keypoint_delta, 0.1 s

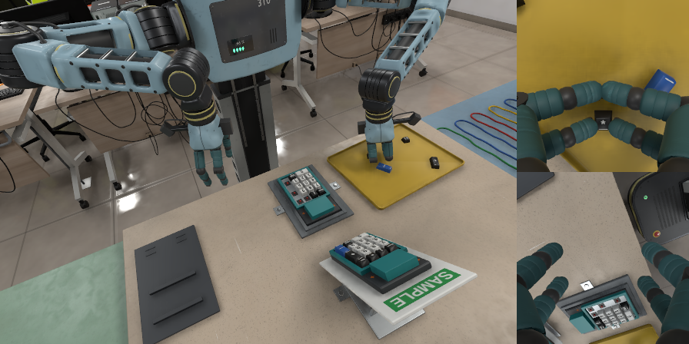R -145 408 425, 0 100 0, 4 0 100, 70, tips 19 -43 131, 19 43 131, -19 43 131, -19 -43 131. L 266 536 537, 17 99 -3, -17 0 -98, 0, tips 19 6 110, 19 -8 109, -19 -12 109, -19 13 109. Base. Camera 543, -9 72 69, 99 13 0

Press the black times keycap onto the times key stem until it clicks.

R500500500t500499499i500501500m500500500r500500500 L500497500t500499498i500501498m500503498r500496498 B500500500
